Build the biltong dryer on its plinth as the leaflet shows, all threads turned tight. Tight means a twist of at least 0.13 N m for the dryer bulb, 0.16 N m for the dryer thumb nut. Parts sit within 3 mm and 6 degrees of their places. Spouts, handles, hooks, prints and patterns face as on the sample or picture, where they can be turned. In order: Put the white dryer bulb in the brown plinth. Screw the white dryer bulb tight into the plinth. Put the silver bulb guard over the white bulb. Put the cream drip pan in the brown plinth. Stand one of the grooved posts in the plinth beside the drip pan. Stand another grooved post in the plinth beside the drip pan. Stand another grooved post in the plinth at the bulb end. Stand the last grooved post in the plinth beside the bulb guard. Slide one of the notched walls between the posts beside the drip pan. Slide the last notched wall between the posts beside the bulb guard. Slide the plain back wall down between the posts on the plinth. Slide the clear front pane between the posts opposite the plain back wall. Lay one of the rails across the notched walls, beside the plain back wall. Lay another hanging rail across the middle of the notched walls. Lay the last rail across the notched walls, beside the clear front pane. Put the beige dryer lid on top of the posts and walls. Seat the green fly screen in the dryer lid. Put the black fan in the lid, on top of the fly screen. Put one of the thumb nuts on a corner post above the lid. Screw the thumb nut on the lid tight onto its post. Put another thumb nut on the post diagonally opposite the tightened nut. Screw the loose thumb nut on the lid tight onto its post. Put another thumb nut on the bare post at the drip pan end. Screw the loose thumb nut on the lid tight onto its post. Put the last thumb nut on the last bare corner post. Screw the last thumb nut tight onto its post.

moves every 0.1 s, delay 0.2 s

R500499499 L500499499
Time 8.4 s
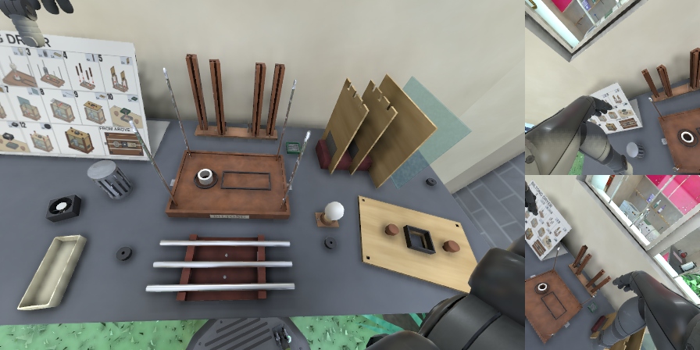C552 R533502325500600500462500593096t515488623i521606624m504606625r487607622l472604602e603502292 L446521317500600500538500407096t515512623i521394624m504394625r487393622l472396602e406506241 E478538

hold
R500500499 L500500499
Re502498500 Le499498499
L499500499
R499499498e504494498 Le499495497
Re505493498 Le498494497
Re506491497 Le499492496
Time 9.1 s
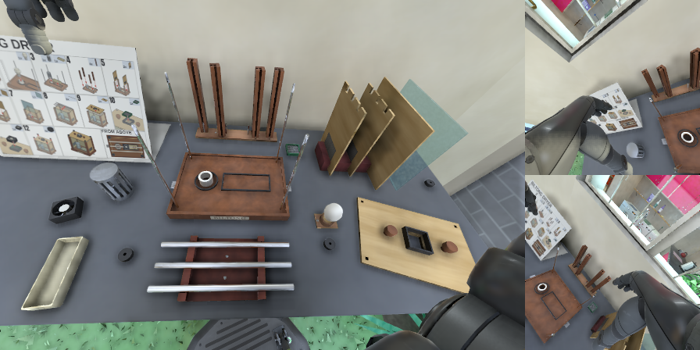C551 R532504325500600500462500593096t515488623i521606624m504606625r487607622l472604602e603503293 L445523318500600500538500407096t515512623i521394624m504394625r487393622l472396602e406507241 E478538

Re505493498 Le498493497
Re506492498 L499501499e498492497
Re507490497 Le499490496
Re507489496 L500500499e499489496
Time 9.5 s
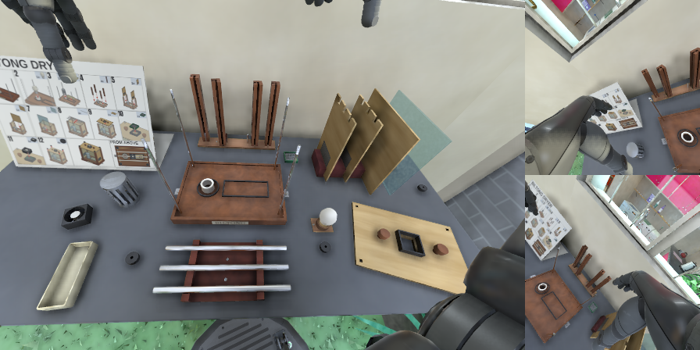C549 R530511330500600500462500592096t515488623i521606624m504606625r487607622l472604602e604507296 L443530321500600500538500408096t515512623i521394624m504394625r487393622l472396602e403511243 E478538

Re507488496 Le499489496
R500500499e507487496 Le499488495
Re507486496 Le499487495
Re507486496 Le499487495
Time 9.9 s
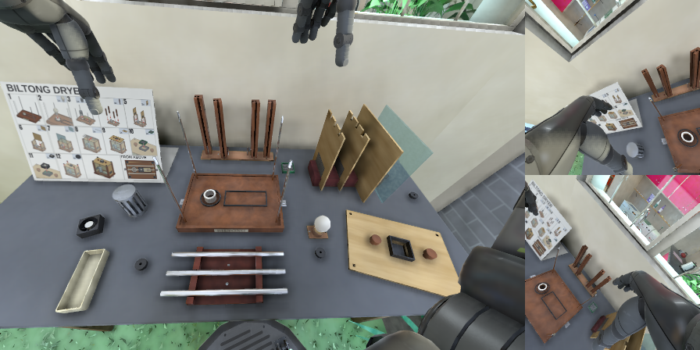C547 R528521335500600500462500592096t515488623i521606624m504606625r487607622l472604602e604512300 L441540327500600500538500408096t515512623i521394624m504394625r487393622l472396602e401516246 E478538

Re507486495 Le500486495
Re506487496 Le500488496
Re505487497 Le500489497
Re505486497 Le500488497
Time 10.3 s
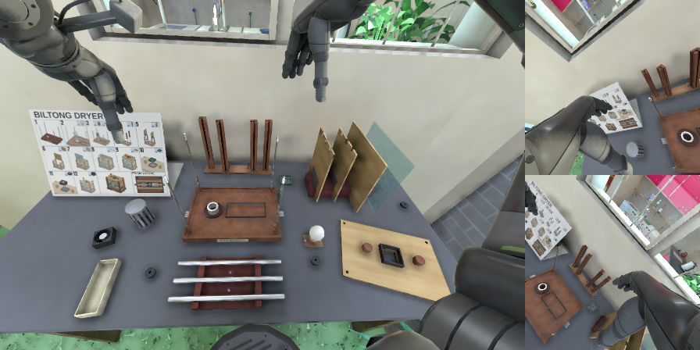C544 R525533341500600500461500592096t515488623i521606624m504606625r487607622l472604602e605517304 L438552332500600500539500408096t515512623i521394624m504394625r487393622l472396602e398521250 E478538

Re505486497 Le500487497
Re505485497 L500499498e500487497
Re505485497 Le500487497
Re504485497 Le500487498
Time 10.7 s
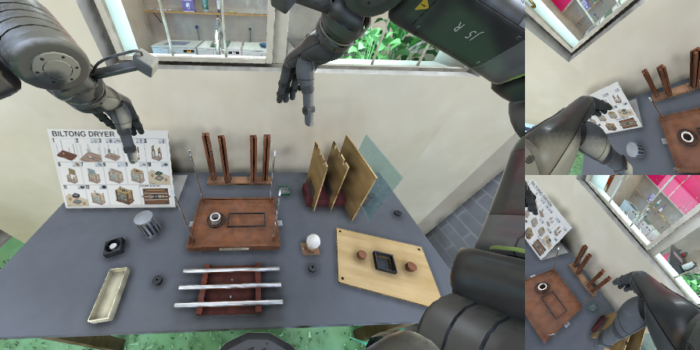C542 R523543346500600500461500592096t515488623i521606624m504606625r487607622l472604602e605522308 L436563337500600500539500408096t515512623i521394624m504394625r487393622l472396602e396526253 E478538

Re504486498 Le500487498
Re504485498 Le500487498
R499498498e504484498 Le500486498
R500498498e503485498 L500498498e500486499
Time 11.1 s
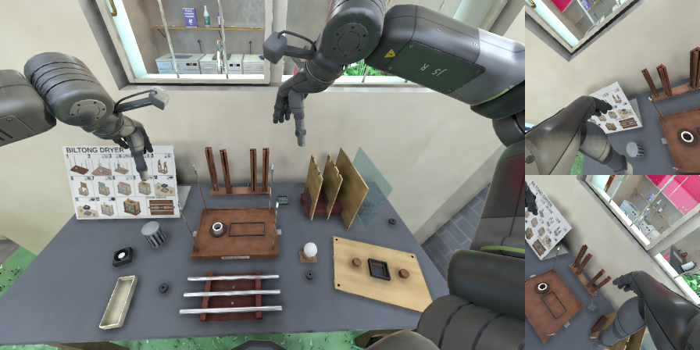C540 R521554350500600500461500592096t515488623i521606624m504606625r487607622l472604602e605526311 L434574341500600500539500408096t515512623i521394624m504394625r487393622l472396602e394531256 E478538

Re503486499 Le500488499
Re503486499 Le500489500
Re502487499 Le500489500
Re502490500 Le500491500
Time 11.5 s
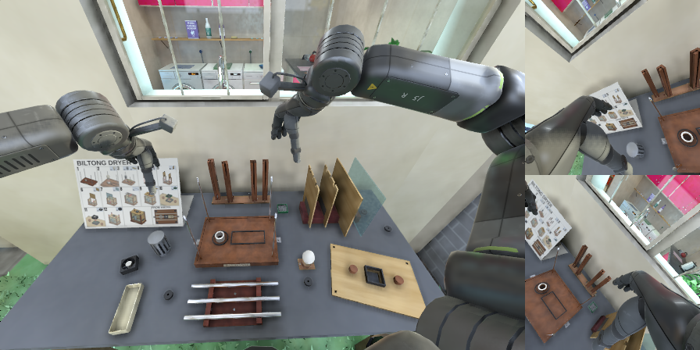C539 R520564353500600500461500592096t515488623i521606624m504606625r487607622l472604602e606529313 L433583344500600500539500408096t515512623i521394624m504394625r487393622l472396602e393536259 E478538

Re501492500 Le500493500
R499497498e501492500 Le500494500
Re501494500 Le500495500
Re501495500 Le500495500
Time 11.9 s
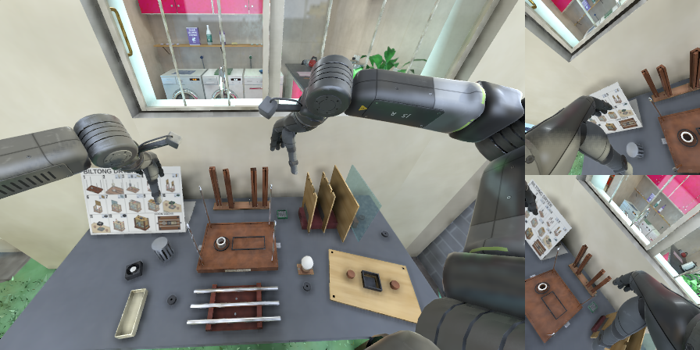C538 R519571354500600499461500592096t515488623i521606624m504606625r487607622l472604602e606532314 L433591345500600500539500408096t515512623i521394624m504394625r487393622l472396602e393539260 E478538

hold
Re500497500 Le500498500
L500498498
hold
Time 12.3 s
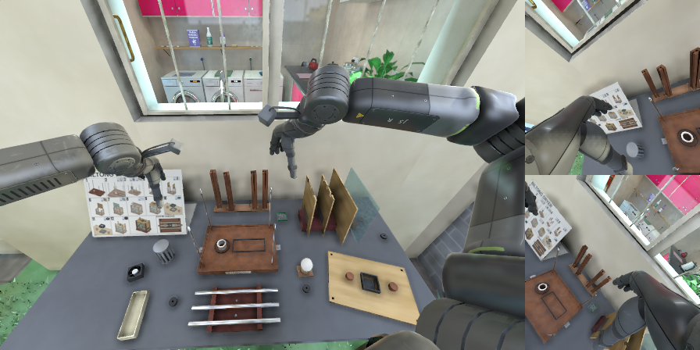C538 R519574355500600500461500592096t515488623i521606624m504606625r487607622l472604602e606533315 L432594346500600500539500408096t515512623i521394624m504394625r487393622l472396602e392540260 E478538

hold
hold
E503502
E520516
E547538
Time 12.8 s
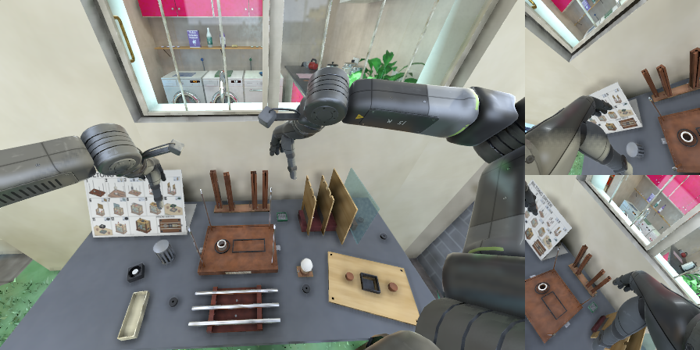C538 R519575355500600500461500592096t515488623i521606624m504606625r487607622l472604602e606533315 L432594346500600500539500408096t515512623i521394624m504394625r487393622l472396602e392540260 E478538

E568555
E571558
E553542
hold
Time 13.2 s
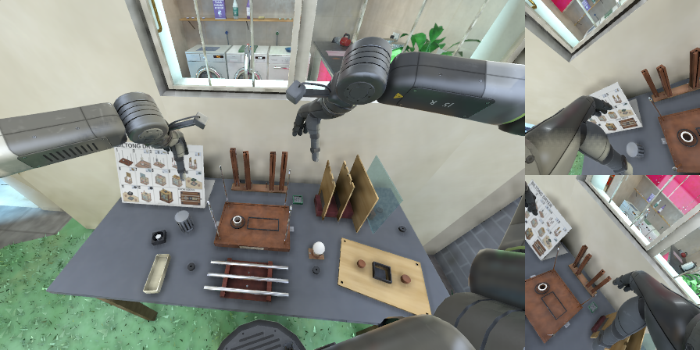C545 R539572353500600500476500597096t515488623i521606624m504606625r487607622l472604602e618530300 L452591357500600500524500403096t515512623i521394624m504394625r487393622l472396602e399537279 E487546

hold
hold
hold
hold
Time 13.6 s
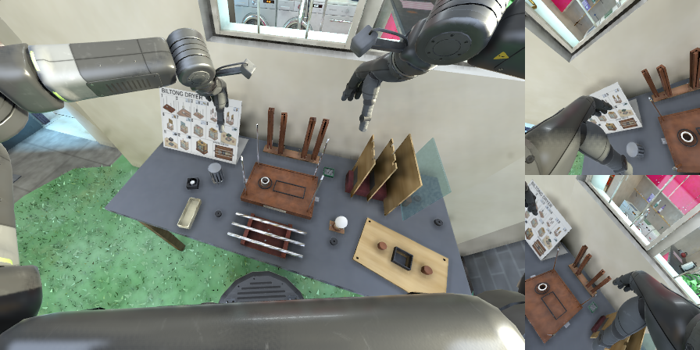C554 R560569347500600500494500600096t515488623i521606624m504606625r487607622l472604602e629527280 L476588367500600500506500400096t515512623i521394624m504394625r487393622l472396602e410534300 E498554

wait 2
L499499499
R497500497499500502500
R495501496498500504500
R492502494496500506500
R489503493495501509500
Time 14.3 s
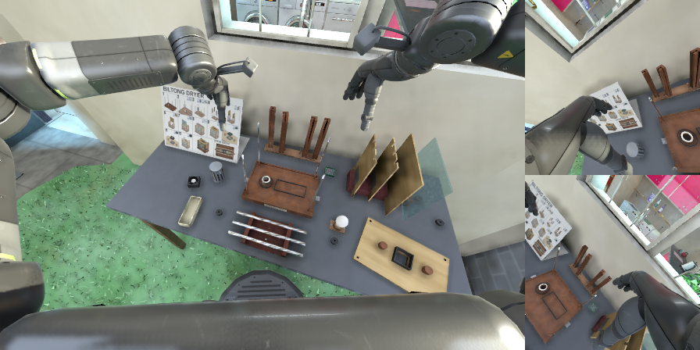C554 R560569346499600499494501600096t515488623i521606624m504606625r487607622l472604602e629527280 L476588367500600500506500400096t515512623i521394624m504394625r487393622l472396602e410534300 E498554

R487503492494502511500
R484503490492502513500
R481502488491502516500e502503499
R479500488489503518500e503505499
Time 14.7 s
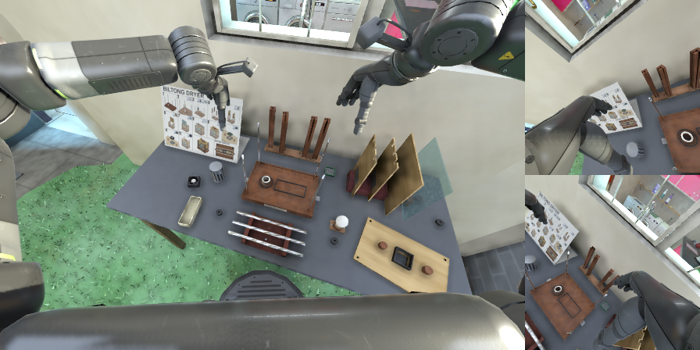C554 R556571343486599492495508600096t515488623i521606624m504606625r487607622l472604602e630529280 L476588367500600500506500400096t515512623i521394624m504394625r487393622l472396602e410534300 E498554

R477498487488504521500e502506499
R476495487487505523500e503508498
R476490487485506524500e503507498
R476486489483508526500e503507498
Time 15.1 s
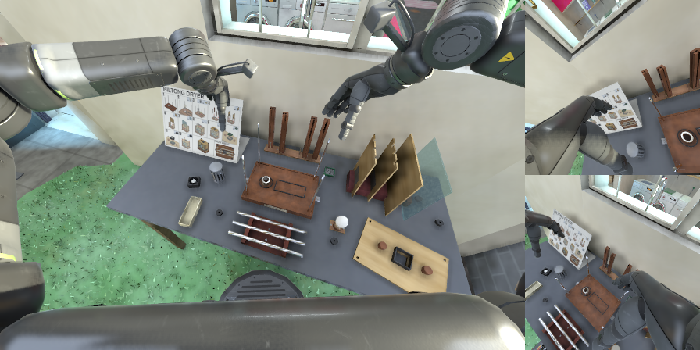C554 R546571338460589477495523597096t515488623i521606624m504606625r487607622l472604602e631531279 L476589367500600500506500400096t515512623i521394624m504394625r487393622l472396602e410535300 E498554

R477481491482509528500e504509497
R479476494481510529500e504510497
R482472499479512531500e505512496
R487468504478514531500e505511495
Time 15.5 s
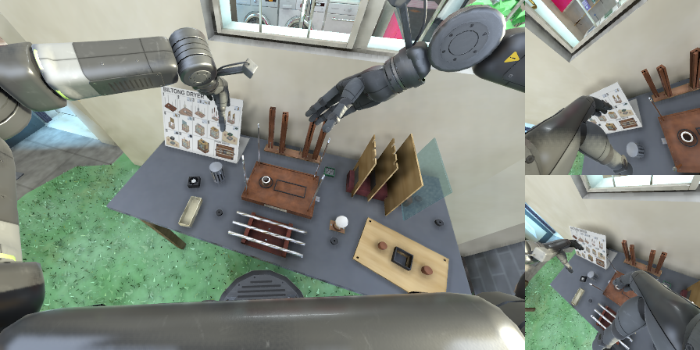C554 R534565333427558464493546589096t515488623i521606624m504606625r487607622l472604602e633535278 L476589367500600500506500400096t515512623i521394624m504394625r487393622l472396602e410535300 E498554

R494466509476515532500e504510495
R500464515474516533500e505510494
R507464522473518533500e504511495
R514467527471518533500e504509494
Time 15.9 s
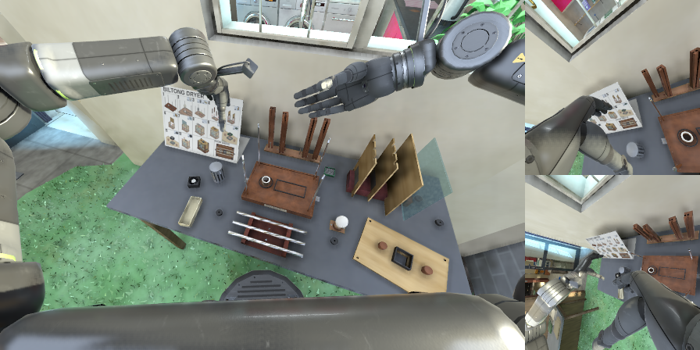C554 R528549335405506470482568571096t515488623i521606624m504606625r487607622l472604602e635539276 L476589367500600500506500400096t515512623i521394624m504394625r487393622l472396602e410535300 E498554

R516472528469517533500e503508496
R515477529467516531500e501504499
R512484529465514530500e499499502
R510492528464513529500e498498504
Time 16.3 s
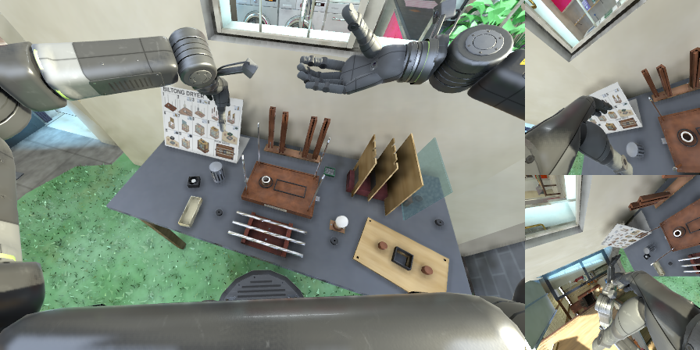C554 R533533348412453506460581543096t515488623i521606624m504606625r487607622l472604602e636543274 L476589367500600500506500400096t515512623i521394624m504394625r487393622l472396602e410535300 E498554

R511500527463513527500e498496503
R514507527462513527500e498495503
R521508526463515526500
R533501522466518526500
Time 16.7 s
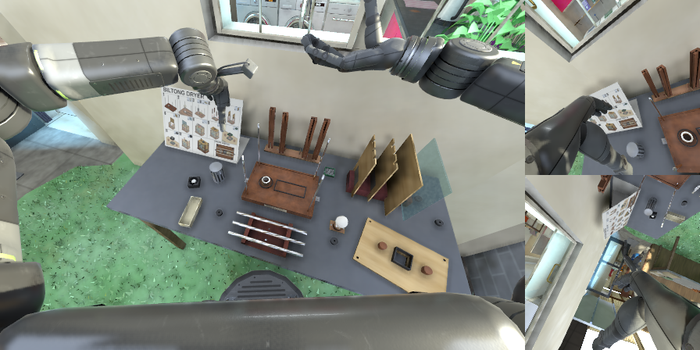C554 R540529363443439554432573510096t515488623i521606624m504606625r487607622l472604602e636542275 L476589367500600500506500400096t515512623i521394624m504394625r487393622l472396602e410535300 E498554

R545495517470521526500
R550492509472521525500e507501484
R548496501473519525500e508501481
R542502494473516525500e507500481
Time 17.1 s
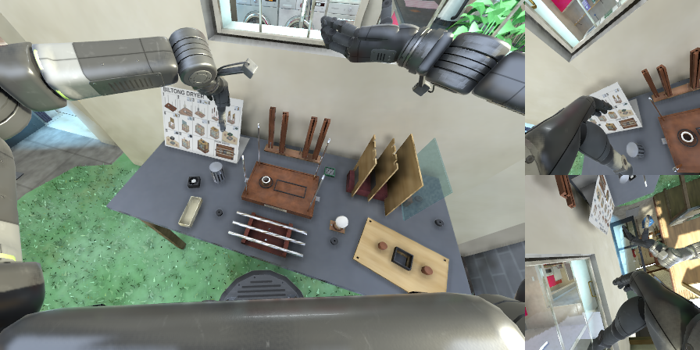C554 R556532376483463591410543500096t515488623i521606624m504606625r487607622l472604602e637541273 L476589367500600500506500400096t515512623i521394624m504394625r487393622l472396602e410535300 E498554

R535505489473515524500e507502482
R527509483473512522500
R522516479473510522500
R519529478471508521500
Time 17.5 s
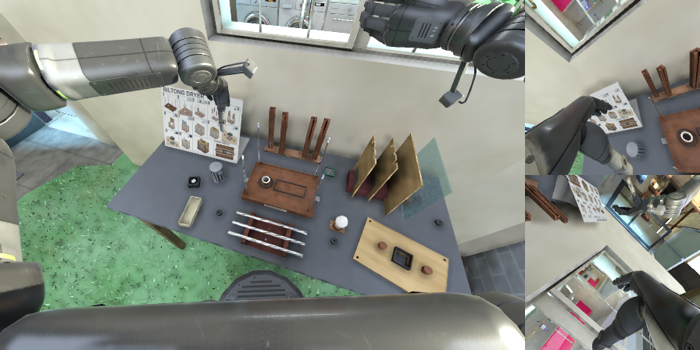C554 R576534375514505599402511514096t515488623i521606624m504606625r487607622l472604602e640541265 L476589367500600500506500400096t515512623i521394624m504394625r487393622l472396602e410535300 E498554

R517542477469507519500
R514552476469506518500
R510554473469505517500
R507548471471504516500
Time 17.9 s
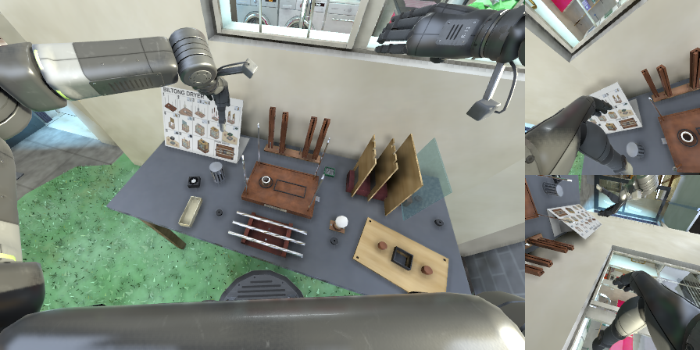C554 R586549366518552584404490527096t515488623i521606624m504606625r487607622l472604602e642544258 L476589367500600500506500400096t515512623i521394624m504394625r487393622l472396602e410535300 E498554

R504540470474504515500
R501533470476503514500
R499527471478502513500
R498520474482502511500
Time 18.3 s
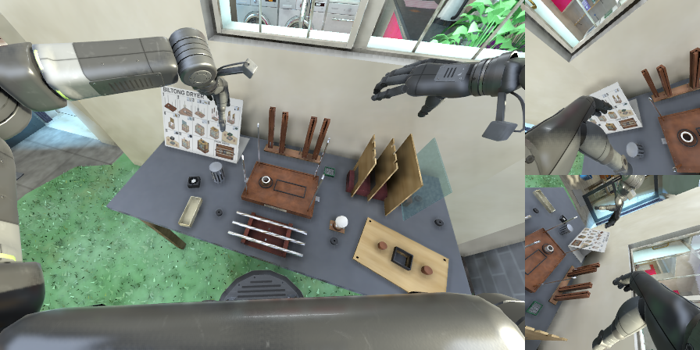C554 R590572353506585552410482540096t515488623i521606624m504606625r487607622l472604602e644549253 L476589367500600500506500400096t515512623i521394624m504394625r487393622l472396602e409535300 E498554

R498516477484501510500
R498512480487501509500
R498508484489501507500
R497505487492500505500
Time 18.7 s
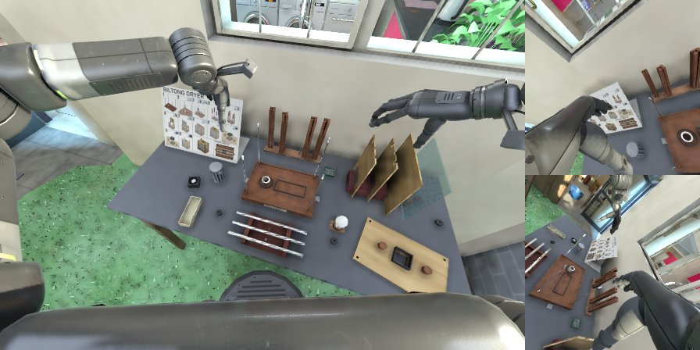C554 R589583340491596525414480548096t515488623i521606624m504606625r487607622l472604602e644551249 L476589367500600500506500400096t515512623i521394624m504394625r487393622l472396602e409535300 E498554

R498503491495500503500
R499501495497500502500
R499499497
hold
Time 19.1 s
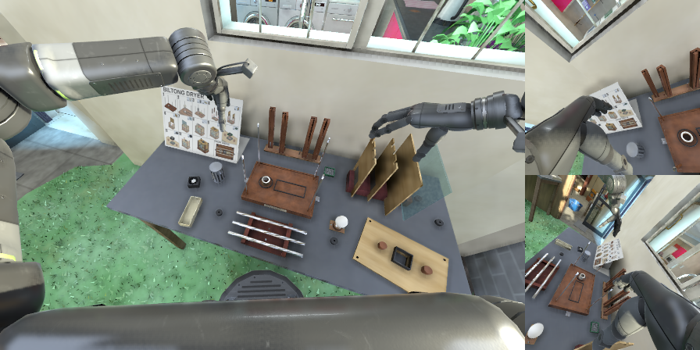C554 R589586334483598512417479551096t515488623i521606624m504606625r487607622l472604602e644552247 L476589367500600500506500400096t515512623i521394624m504394625r487393622l472396602e409535300 E498554

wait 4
R498498499
hold
R498498499
hold
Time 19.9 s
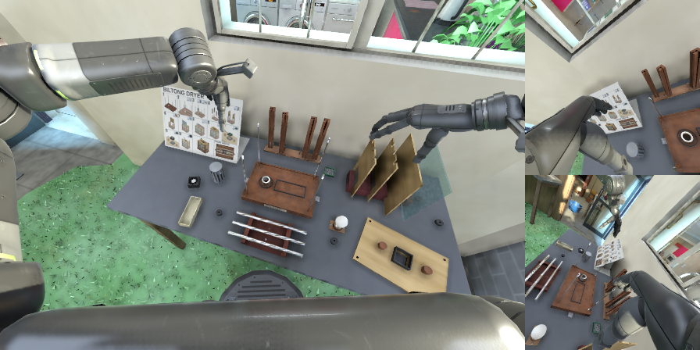C554 R588586334482598511417479551096t515488623i521606624m504606625r487607622l472604602e644552246 L476589367500600500506500400096t515512623i521394624m504394625r487393622l472396602e410535300 E498554

hold
L506499497500501500500
L516499494500502500500
L529500489500504500500
L539501486500505500500
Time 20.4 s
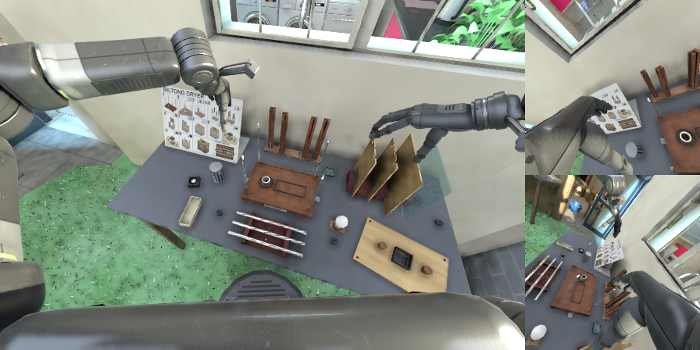C554 R588586334482598511417479551096t515488623i521606624m504606625r487607622l472604602e645552247 L478589367500600500505500400096t515512623i521394624m504394625r487393622l472396602e410535301 E498554

L546501484500506500500
L550500483501507499500e533496512
L551500483501507499500
L549500483500506500500
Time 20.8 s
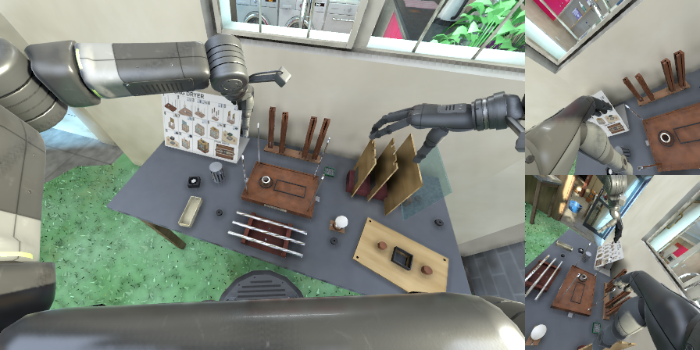C554 R588586334482598511417479551096t515488623i521606624m504606625r487607622l472604602e644552247 L497590361500600500497500400096t515512623i521394624m504394625r487393622l472396602e420535306 E498554

L549501483500507500500
L548501484500507499500e539499506
L542501486500505499500
L534500488500504500500
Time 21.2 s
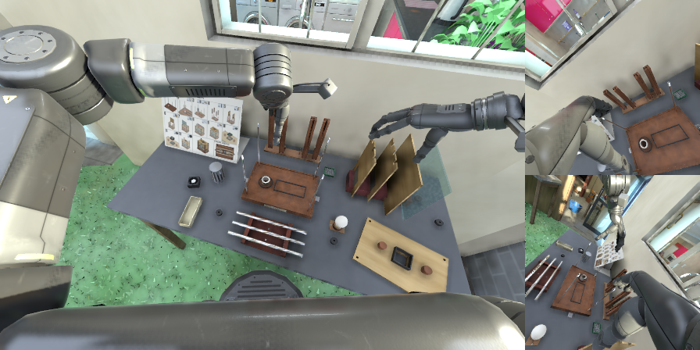C554 R588586334482598511417479551096t515488623i521606624m504606625r487607622l472604602e644552247 L519590355500600500486500401096t515512623i521394624m504394625r487393622l472396602e436534311 E498554

L524499490500504500500
L515499493
L506499497
hold
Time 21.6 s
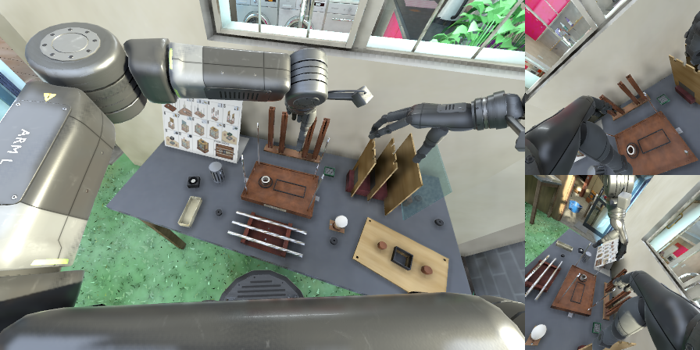C554 R588586334482598511417479551096t515488623i521606624m504606625r487607622l472604602e644552247 L533591351500600500480500402096t515512623i521394624m504394625r487393622l472396602e448534312 E498554

hold
hold
hold
hold
L498499499
